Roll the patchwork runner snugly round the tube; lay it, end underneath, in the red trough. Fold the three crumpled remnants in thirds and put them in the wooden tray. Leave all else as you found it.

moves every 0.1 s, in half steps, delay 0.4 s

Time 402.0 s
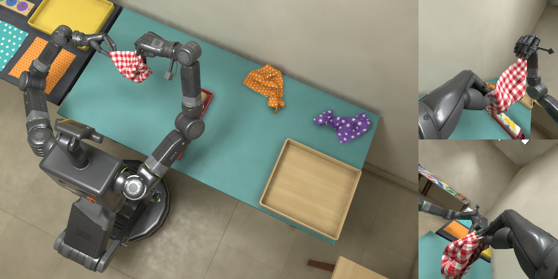C573 R434783422445581520426442534000t514540626i522549625m504550627r487547622l472549610e480820362 L397816440566539436425529440000t515459625i522449626m504453626r488453621l472451609e296855426

R515516492495508502500 L485462515521484511500
R515516492495508502500 L485462515521484511500
R514516494495508502500 L487464516522484510500
R514516494496506500500 L488466514520484509500
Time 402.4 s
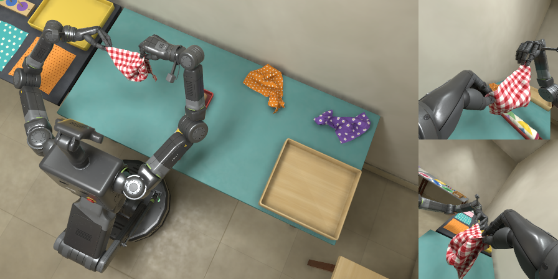C573 R437787421446582519428443540000t514540626i522549625m504550627r487547622l472549610e483823360 L395809444570552451430533436000t515459625i522449626m504453625r488453621l472451609e294847426

R512514495496506500500 L489470512519486508500
R509510496496504500500 L491476509515490506500
R507504495497504501500 L493484505509494505500
L495490502504496502500
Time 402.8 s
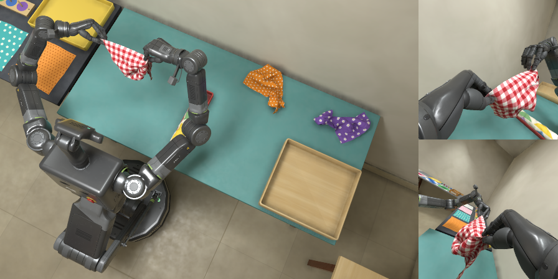C573 R440790421446582519431444546000t514540626i522550625m504550627r487547622l472549610e486827358 L392803448570563467435538434000t515459625i522449626m504453625r488453621l472451609e293840426

L497494501502498501500
R502498496 L498498499
hold
hold
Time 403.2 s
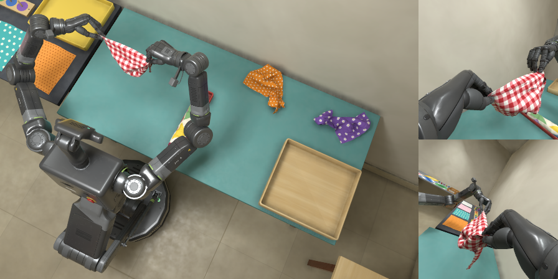C573 R442793420446582518433445550000t514540626i522550626m504550627r487547622l472549610e488829357 L390799451569569479438542434000t515459625i522448626m504453625r488453621l472451609e294835426

hold
hold
hold
hold
